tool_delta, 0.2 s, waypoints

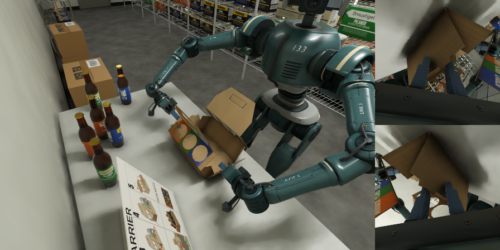R -23 629 755, 68 47 -57, 9 71 70, 28. L 146 630 484, -23 47 85, -65 -72 23, 28. Base. Camera 1507, 1 65 76, 100 -1 0

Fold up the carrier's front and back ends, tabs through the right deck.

R503501501512493511501 L502498500488492489501
